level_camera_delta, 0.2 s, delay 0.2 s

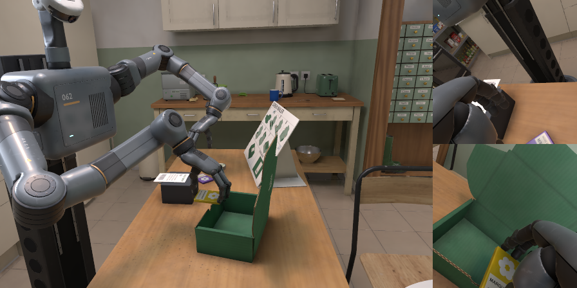R -34 392 798, -1 100 0, 95 1 -31, 73, tips 17 6 124, 28 96 126, 6 94 125, -16 90 121. L -77 384 1189, 0 100 0, 79 0 62, 75, tips 17 -1 123, 28 -93 125, 6 -93 125, -17 -93 121. Base. Camera 522, -1 30 95, 100 3 0

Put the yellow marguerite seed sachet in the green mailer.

R560532456500503500485t500505500i500500500m500495500r500500500 L500500500500500500499t500500500i500500500m500500500r500500500 B500500500
